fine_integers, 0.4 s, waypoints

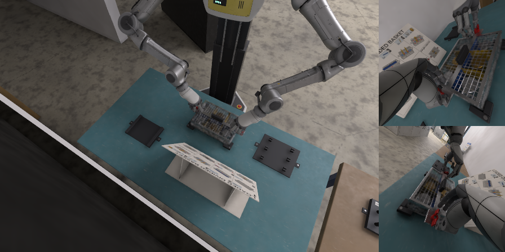R 516 -19 926, 2 5 -100, 31 95 5, 36, tips 15 26 134, 26 78 136, 6 79 135, -11 43 71. L 550 244 925, 4 -3 -100, -72 70 -5, 35, tips 15 -28 133, 26 -79 136, 7 -79 135, -11 -43 71. Base. Camera 1093 224 1843, -44 -22 -87, -39 92 -3
51558,-1906,92608,4844,30927,763,3620,1460,2640,13407,2616,7838,13568,647,7923,13487,-1073,4303,7095,55028,24372,92526,-12148,28696,-723,3493,1491,-2785,13321,2588,-7894,13570,672,-7903,13498,-1070,-4344,7118,0,0,0

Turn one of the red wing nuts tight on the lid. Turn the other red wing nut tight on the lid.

49615,1613,92408,5461,30829,808,4045,1415,2373,13443,2614,7840,13566,645,7924,13483,-1073,4291,6962,58915,24950,92326,-12120,28720,-723,4208,1389,-2126,13428,2583,-7919,13554,670,-7886,13494,-1070,-4359,7087,6,5,9
